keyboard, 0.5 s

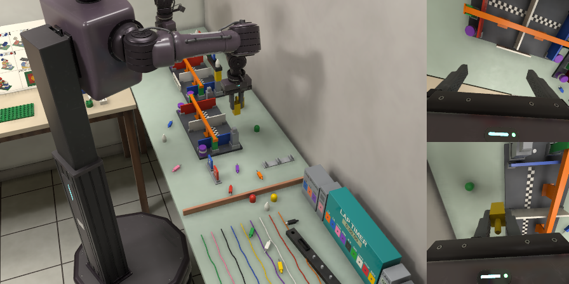R 61 1058 1486, 1 100 0, -93 1 -36, 24. L -233 990 1879, 0 100 0, 51 0 -86, 110. Base. Camera 1963, -2 64 77, 100 3 0

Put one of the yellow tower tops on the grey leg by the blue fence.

R> a9 r31 s90 e2 x11
